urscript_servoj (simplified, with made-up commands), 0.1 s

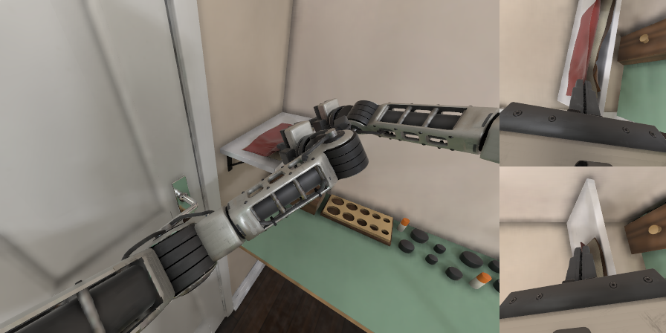R joints 100 36 -111 69 -122 19 121, 736 -207 376, 88 25 -41, -29 -41 -87, 2. L joints 58 -21 -55 72 -26 -100 -8, 566 -87 375, 87 28 -42, -29 -41 -87, 2. Torso joints 484. Base. Head 0 34. Camera 128 0 616, 83 0 -56, 0 -100 0
right: servoj([1.7379, 0.6337, -1.9339, 1.2055, -2.1237, 0.3288, 2.1059])
right: rq_move(251)
left: servoj([1.0151, -0.3676, -0.9622, 1.2578, -0.4471, -1.7416, -0.1440])
left: rq_move(251)
set_torso([0.484])
set_base([0.000, 0.000, 0.0000])
set_head([0.0006, 0.5988])

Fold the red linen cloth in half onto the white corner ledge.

right: rq_move(221)
left: servoj([1.0157, -0.3652, -0.9606, 1.2629, -0.4463, -1.7438, -0.1472])
left: rq_move(221)
set_base([0.000, 0.000, 0.0001])
set_head([0.0034, 0.5984])
